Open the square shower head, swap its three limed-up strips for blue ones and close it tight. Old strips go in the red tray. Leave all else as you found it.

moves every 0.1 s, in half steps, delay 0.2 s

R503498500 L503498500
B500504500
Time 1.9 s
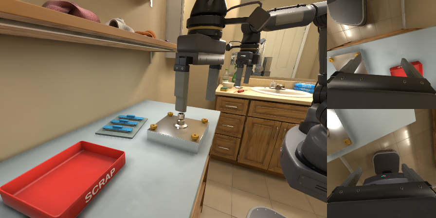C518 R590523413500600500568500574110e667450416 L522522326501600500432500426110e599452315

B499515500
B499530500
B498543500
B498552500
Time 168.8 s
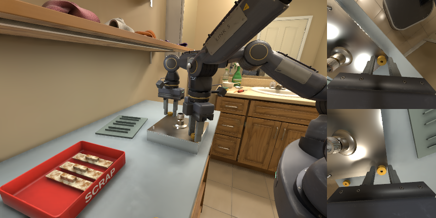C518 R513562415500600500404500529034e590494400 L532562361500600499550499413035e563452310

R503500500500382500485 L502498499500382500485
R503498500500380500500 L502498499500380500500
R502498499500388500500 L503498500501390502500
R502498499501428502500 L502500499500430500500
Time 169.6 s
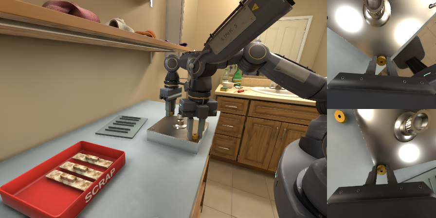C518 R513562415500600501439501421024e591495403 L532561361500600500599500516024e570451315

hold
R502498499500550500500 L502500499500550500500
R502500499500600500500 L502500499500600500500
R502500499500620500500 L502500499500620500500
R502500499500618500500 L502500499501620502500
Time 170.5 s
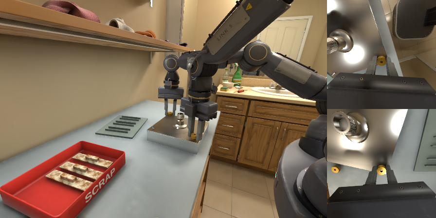C518 R513562415500600500406500534024e590494400 L532561361500600500545500410024e563452309

R503500498500620500500 L500500500500618500500
R503500498500620500500 L500500500501620502500
R503500498500620500500 L501500502501622502500
R503500498500618500500 L501500502501618502500
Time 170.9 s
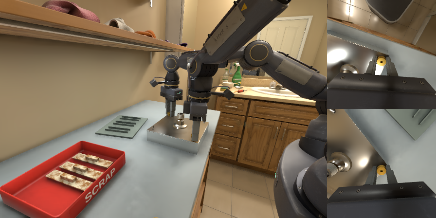C518 R513562415500600500468500595024e589493398 L532562361500600500458500409024e559454306

R503500498500620500500 L501500502501620502500
R503500498501618502500 L501500502501618502500
R503500498501622502500 L501500502501620502500
R503500498500622500500 L501500502501622502500
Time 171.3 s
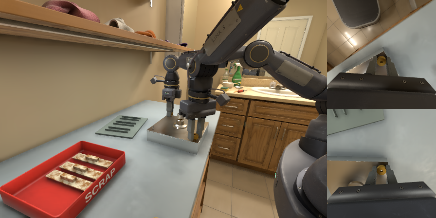C518 R513562415500600500553500585024e589493395 L532562361500600500403500475024e555455303

R503500498500618500500 L501500502501620502500
R503500498498618501500 L502500503501618502500
R503500498498622501500 L502500503501620502500
R503500498500620500500 L504500502501622502500
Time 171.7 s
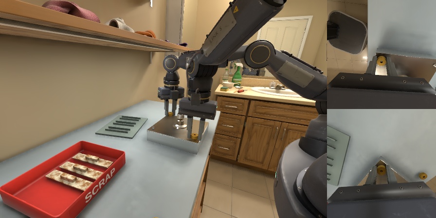C518 R513562415500600501599500511024e588493392 L531562361501600500420500560024e552457301

R502500496500620500500 L504500502501620502500
R502500496500622500500 L504500502501620502500
R503500498501618502500 L504500502501618502500
R503500498501612502510 L503500500500614500510
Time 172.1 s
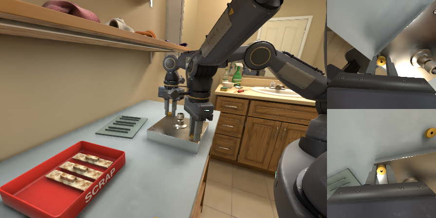C518 R513562415500600500571500429024e587493390 L531562361500600500496500600024e549458298

R503500498500570500500 L503500500500570500500
R502498499500524500500 L503500500500524500500
hold
hold
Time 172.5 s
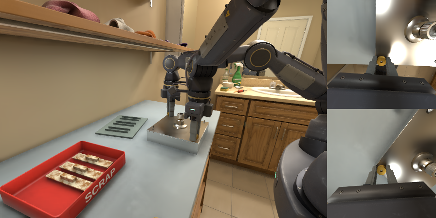C518 R513562415500600500524500403024e587493388 L531562361500600500549500587027e546460297

L503498500
R503500500500492500500 L503498500500492500500
R504500499500450500500 L503498500500450500500
R504498499500406500500 L503498500501406502500
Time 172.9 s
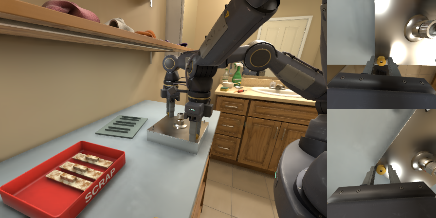C518 R513562415500600500527500404034e586493388 L531562361500600500547500588034e546460297

R503496500498384501500 L503498500500384500500
R503498500498382501500 L503498498500382500500
R503498500500380500500e500502507 L502498499500380500500
R504498499500380500500 L503498500500380500500
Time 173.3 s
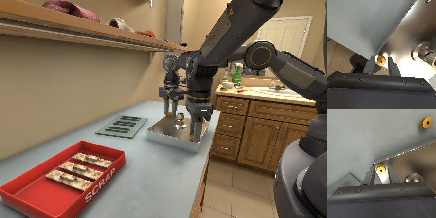C518 R513562415500600500587500450034e588493391 L531562361500600500471500596034e550458299

R503498500500382500500 L503498500500382500500
R503498500500382500500 L503498500500382500500
R503498500500380500500 L503498500500380500500
R502500499500380500500 L502500499500380500500
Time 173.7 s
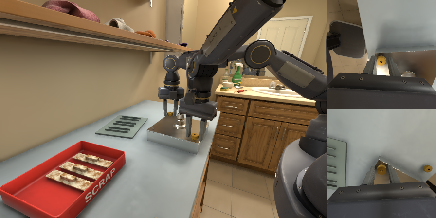C518 R513562415500600500593500537034e588492393 L532562361500600500407500537034e553456302

R503500500500380500500 L503500500500380500500
R504498499500380500500 L503498500500380500500
R504498499500380500500 L503498500500380500500
R502498499500380500500 L502498499502380499500
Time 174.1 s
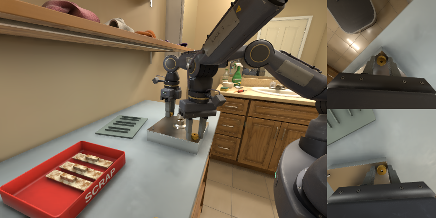C518 R513562415500600500530500596034e589492396 L531562361500600500413500451034e556454304

R503498500500382500500 L502498499502382499500
R502500499500380500500 L502498499500380500500
R503498500500380500500 L503500500500382500500
R503498500500380500500 L503500500500380500500
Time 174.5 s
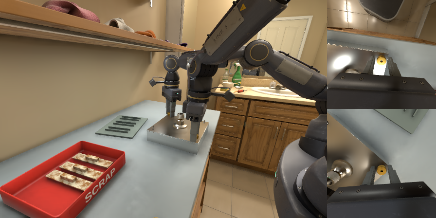C518 R513562415500600500444500583034e590493398 L531562361500600500484500401034e560453307

R503498500500380500500 L504498499500380500500
R503500498500380500500 L503498500500380500500
R502500499500380500500 L502498499500380500500
R503498500500380500485 L502498499500380500485
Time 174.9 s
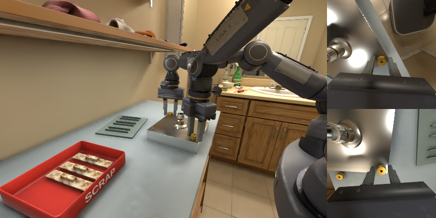C518 R513562414500600500400500496034e590494401 L532562361500600500576500435034e564452311

R503498500500382500500 L503500500500382500500
R503498500501390502500 L503500500500390500500
R502498499500428500500 L502498499500430500500
R502498499500474500500 L502498499501476502500
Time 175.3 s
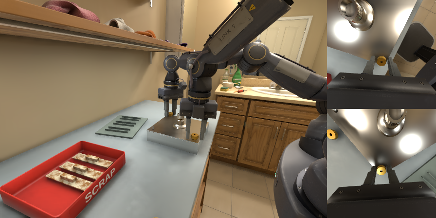C518 R513562415500600501430500428025e591495403 L532562361500600500600500504031e569451315

hold
L502498499500500500500
L502498499500500500495
hold
hold
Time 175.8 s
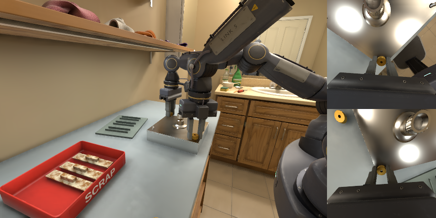C518 R513562415500600500439501421024e591495403 L532562361500600500599500515024e570451316

hold
hold
L500498497
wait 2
R502498499500550500500 L500498497500550500500
R502498499500600500500 L500498497500600500500
R503498500501616502500 L500498497498618501500
R503498500501618502500 L502498499498620501500
R503498500500620500500 L502498499500620500500
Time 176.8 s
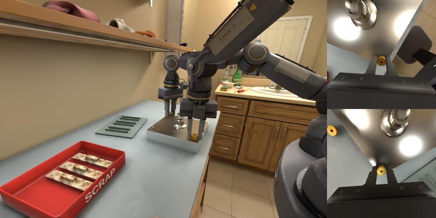C518 R513562414500600500409500458024e590495402 L531562361500600500595500469024e566452312

R503498500500618500500 L502498499500618500500
R503498500500620500500 L502498499500620500500
R504498499500618500500 L502498499501618502500
R504498499500620500500 L502498499501618502500
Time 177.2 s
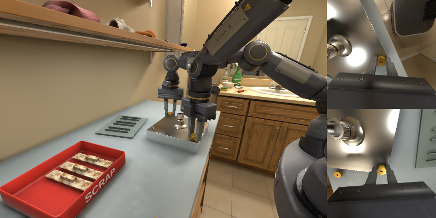C518 R513562415500600500410500544024e590494400 L531562361500600500535500406024e561453308

R504498499500620500500 L500498500500620500500
R504498499500620500500 L501498502500622500500
R504498499500618500500 L501498502501618502500
R503498498500620500500 L503498500501618502500
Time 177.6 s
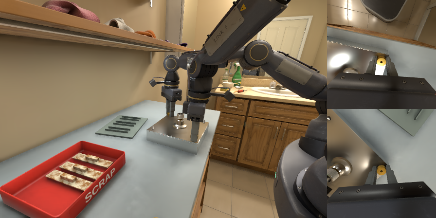C518 R513562415500600500478500598024e589493397 L531562361501600500448500414024e557454305

R503498498500620500500 L503498500501618502500
R503498498500620500500 L504498502501622502500
R503500498500620500500 L504498502501622502500
R503498498500620500500 L504498502500622500500
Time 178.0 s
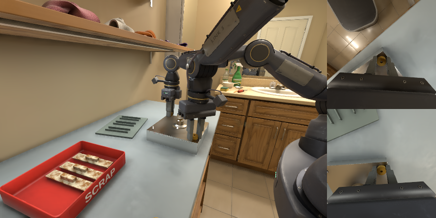C518 R513562415500600500571500571024e589492395 L531562360500600500400500497024e554455302

R503498498500620500500 L504498502500618500500
R503498498500622500500 L504498502501620502500
R502498496500618500500 L504498502501620502500
R502498496500618500500 L504498502500620500500
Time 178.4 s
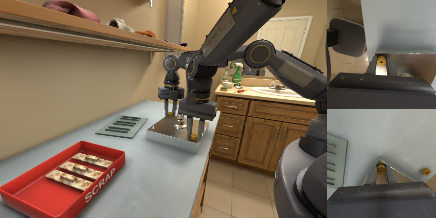C518 R513562415500600500600500499024e588492392 L531562361500600500428500569024e551457300

R502500496498618501500 L504498502500618500500
R502500499500620503500 L503498500501620502500
R502500499501614502510 L503498500501614502510
R502498499500572500500 L503498500500570500500
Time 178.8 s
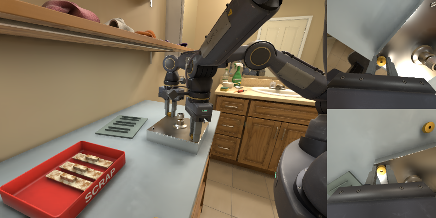C518 R513562415500600500563500422024e587493389 L531562361500600500508500600024e547459298

L503498500500524500500
hold
R503500500 L503498500500500500500
hold
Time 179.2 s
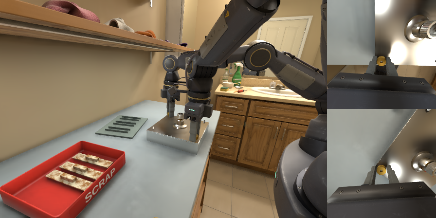C518 R513562414500600500524500403034e587493388 L531562361500600500549500587034e546460297

R503500500500492500500 L502500499500492500500
R503498500500450500500 L502498499500450500500
R503498500500406500500 L503498500500404500500
R504496502501386502500 L503498500500384500500
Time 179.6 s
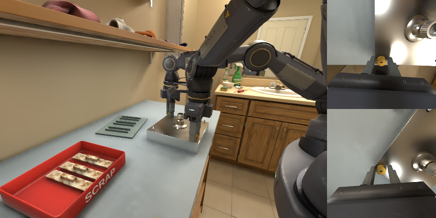C518 R513562414500600500531500405034e587493389 L531562361500600500543500590034e547459297

R503498500500382500500 L503498500500382500500
R503498498500380500500e500504507 L503498500500382500500
R503498500500382500500 L503500500500382500500
R503498500500382500500 L503498498500382500500
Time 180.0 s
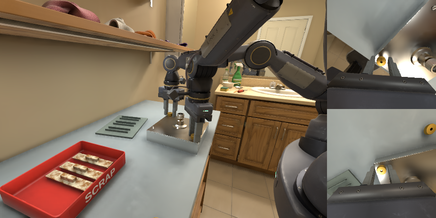C518 R513562414500600500592500461034e587493391 L531562361500600500460500592034e550457300

R503498500500380500500 L502498499500380500500
R504498499500378500500 L503498500500378500500
R504498499500380500500 L503498500500380500500
R503498500499382498500 L503498500500382500500
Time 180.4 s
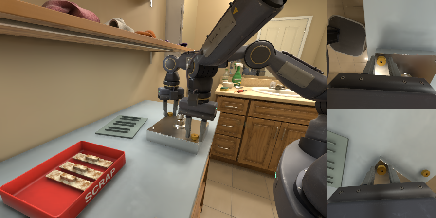C518 R513562415500600501588500547034e589492393 L531562361500600500404500526034e554456302

R502498499500380500500 L503498500500380500500
R502500499500378500500 L503498500500378500500
R504498499500378500500 L502498499502378499500
R503500500500380500500 L502500499502380499500
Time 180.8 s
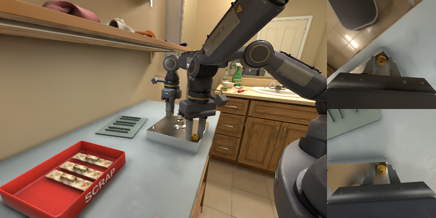C518 R513562414500600500519500598034e589493396 L531562361500600500419500442034e557454305

R503498500500380500500 L502500499500380500500
R503498500500378500500 L503498500500380500500
R503498500500378500500 L503498500500380500500
R502498499500380500500 L503498500500380500500
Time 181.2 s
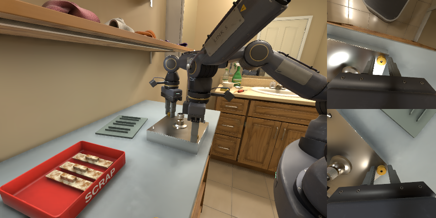C518 R513562415500600500435500576034e590494399 L531562361500600500495500400034e561453307

R503498498500382500500 L503498500500382500500
R503498500500380500500 L502498499500378500500
R503498500500380500489 L502500499500378500489
R503500500500382500500 L503500500500382500500e526496528
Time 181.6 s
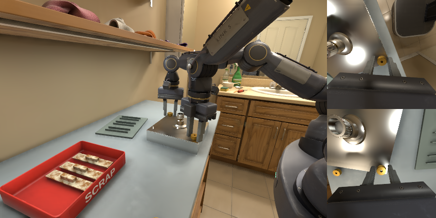C518 R513562415500600500400500496034e590495402 L531562361500600500575500434034e565452311

R502500499500388500500 L503498500500390500500
R503498500501432502500 L502498499500432500500
R502498499501476502500
R502498499500496500500 L502498499
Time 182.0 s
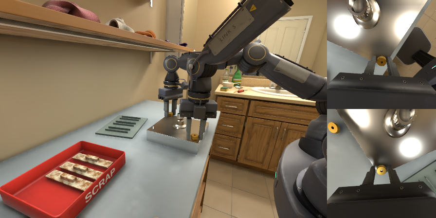C518 R513562414500600500435501424030e591496403 L531562361500600500599500511025e570451316

hold
hold
L502498499501500502500
hold
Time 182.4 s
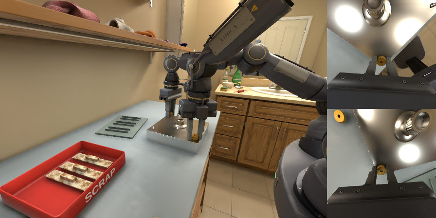C518 R513562415500600500439501421024e590496403 L531562361500600500599500515025e570451316

hold
R503498500500550500500 L502498499500550500500
R503498500500600500500 L502498499500600500500
R503498500501620502500 L502498499500620500500
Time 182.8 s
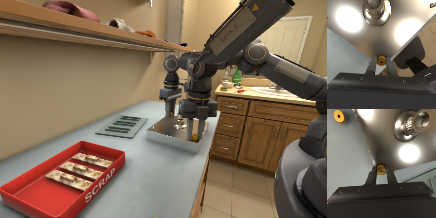C518 R513562415500600500436500423024e590496403 L531562361500600500599500511025e569451315

R502498499501620502500 L502498499498620501500
R503498500500620500500 L502498499498620501500
R503498500500622500500 L502498499500620500500
R503498500500620500500 L500498500500620500500
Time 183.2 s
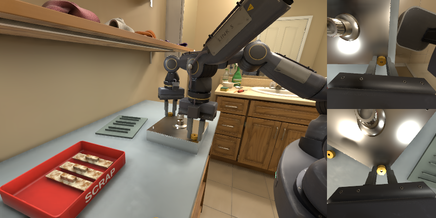C518 R513562415500600500400500500024e590494401 L532562361500600500572500431025e564452310

R502498499500618500500 L500498500501620502500
R503498498500618500500 L501498502501618502500
R503498498500622500500 L503500500500620500500
R503498498500620500500 L503500500500620500500
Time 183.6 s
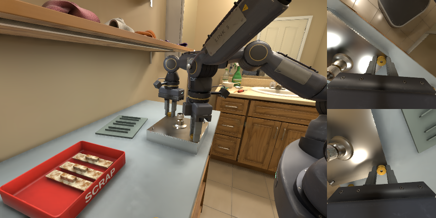C518 R513562415500600500438500578024e590494399 L531562361500600500491500400025e560453307

R503498498500620500500 L503498500500620500500
R503498498500622500500 L503498500501622502500
R503498498500620500500 L503498500501620502500
R503498498500618500500 L503500500500618500500
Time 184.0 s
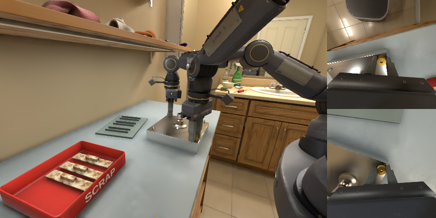C518 R513562415500600500523500597024e589493396 L531562361500600500417500445025e556455304

R503498498500618500500 L504500502498618501500
R503498498500620500500 L504498502500620500500
R503498498500618500500 L504498502500620500500
R503498498500618500500 L503500500501618502500
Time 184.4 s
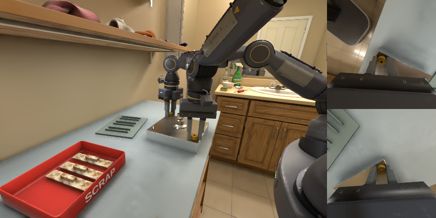C518 R513562415500600500590500543024e588493393 L531562361500600499405500531025e552456301

R503498498500618500500 L503500500501618502500
R503498500500620500500 L502500499500620500500
R504498502501614502490 L503498500500614500490
R504498502501588502490 L503498500500586500490
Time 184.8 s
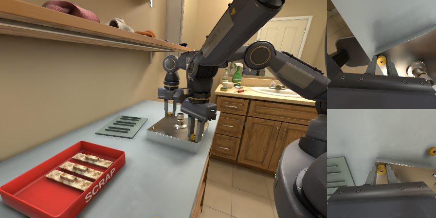C518 R513562414500600500590500457025e587493390 L531562361500600500464500593025e549458299

R504498499500558500490 L503498500501556502490
R504498499500548500500 L501498502501548502500
R504498499500550500500 L501498502501552502500
R502498499500544500500 L503498500500546500500
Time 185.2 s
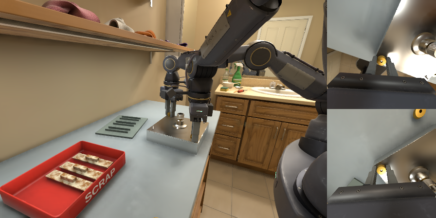C518 R513562415500600500551500414025e587493389 L531562361500600500521500598024e547459298

R502498499500538500500 L503498500500538500500
R503498498500528500500 L503498500500528500500
R503498498500518500500 L504498502500520500500
R503498498498508501500
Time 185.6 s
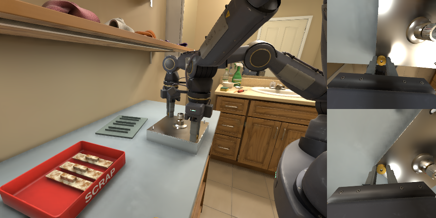C518 R513562415500600500523500403024e587493388 L531562361500600500549500587024e546460297

L504498502501504502500
hold
R503498498500500500500
hold
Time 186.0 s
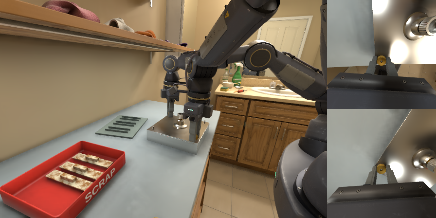C518 R513562415500600500518500402024e587493388 L531562360500600500554501584024e546460297

R503498498500502500500
R503498498500516500500
R504498499500528500500
R504498499500526500500
R503498498500518500500
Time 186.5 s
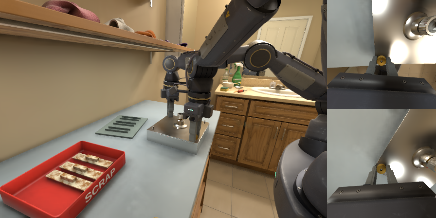C518 R513562415500600501510500400024e586493388 L531562360500600500555501584024e546460297

R503498498500510500500
hold
hold
R503498500500500500500
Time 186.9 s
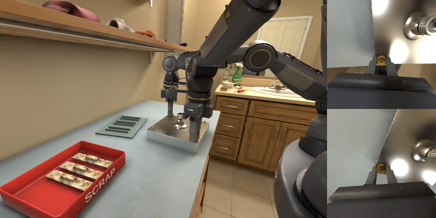C518 R513562415500600501499501400024e586494387 L531562360500600500555501584024e546460297

hold
hold
hold
R503498500500500500512 L504498502502500499512
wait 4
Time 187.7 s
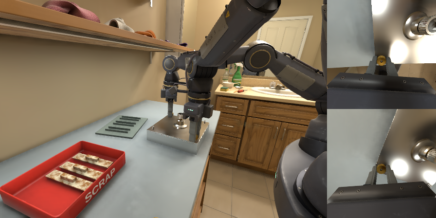C518 R513562415500600501499501400033e586494387 L531562361500600500555500583034e546460297

L502500499
R504490499 L502492499
R503472498 L502472499
R512458496498484501500 L497458490500486500500
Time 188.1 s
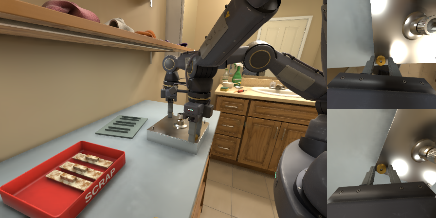C518 R513562415501600501499501400036e586494388 L531562361500600500555500584036e546460297

R529460496498446501500 L487458465500454500500
R545470497500412500500 L475468442500424500500
R549486496500400500500 L470490428500406500500
R552500497500394500500 L465506422500398500500
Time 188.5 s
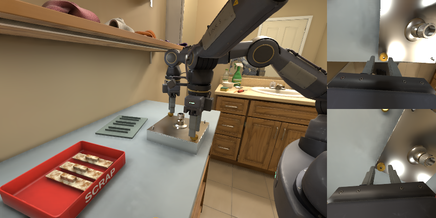C518 R517555414500600500525500403036e591485387 L529554356500600500535500594036e553456290

R552508497500392500500 L464516420499396498500
R552510497500392500500 L464516420499396498500
R553510498500392500500 L467518420498396501500
R553510498500392500500 L467516420498396501500
